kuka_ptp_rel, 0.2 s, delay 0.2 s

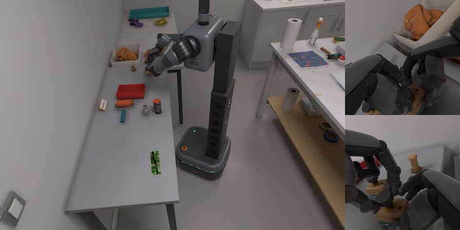R joints 25 40 -24 76 108 -71 -15, 538 -152 910, -50 65 -57, 79 61 0, 55, tips 17 11 124, 27 82 125, 6 83 124, -13 40 67. L joints 50 3 -69 84 10 -98 95, 522 -140 953, 1 0 -100, -96 -27 -1, 25, tips 17 -24 124, 25 -65 125, 6 -66 125, -14 -43 57. Torso joints 745. Base. Camera -394 1221 1873, 36 -62 -69, -89 -45 -6

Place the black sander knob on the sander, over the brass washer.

R: PTP_REL {A1 0.07, A2 -0.04, A3 -0.02, A4 -0.10, A5 -0.02, A6 -0.02, A7 -0.01}
R: GRIP(55.7)
L: PTP_REL {A1 -0.08, A2 0.28, A3 0.10, A4 0.08, A5 0.01, A6 0.20, A7 -0.16}
L: GRIP(9.7)
